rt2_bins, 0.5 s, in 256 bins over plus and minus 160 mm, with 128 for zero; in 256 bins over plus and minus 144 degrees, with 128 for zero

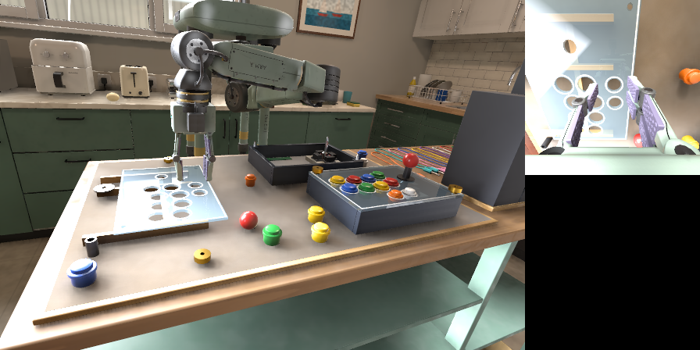R 641 -257 64, 0 0 -100, 2 100 0, 47. Base. Camera 1235 -357 305, -85 38 -38, 38 92 8

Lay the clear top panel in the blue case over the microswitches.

0 129 128 116 128 128 128 70 128 128 128
